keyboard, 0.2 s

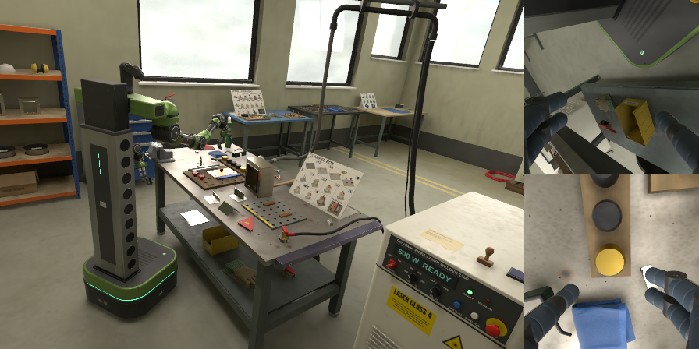R -220 740 2424, 0 100 0, -78 0 -62, 67, tips 0 -42 146, 12 42 147, -12 42 147. L -702 913 2025, 46 69 -56, -3 64 76, 89, tips 0 54 145, 12 -53 147, -12 -53 147. Base. Camera 1617, 4 36 93, 100 -10 0

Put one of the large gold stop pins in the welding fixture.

R> a5 f19 w1 q1 x1 L> x1
